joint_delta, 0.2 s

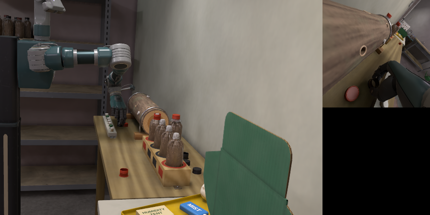R joints 97 6 -119 101 -93 98 -8, 443 -3 34, -1 -1 -100, 19 -98 0, 21, tips 15 27 124, 23 63 125, 6 64 125, -10 40 60, -21 39 54. Torso joints 735. Base. Camera 201 -1799 489, 24 95 -20, 97 -23 7

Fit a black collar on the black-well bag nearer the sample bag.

R537542511536513513482485t502516496i498490497m500492497r500501498l500501499 B500500500
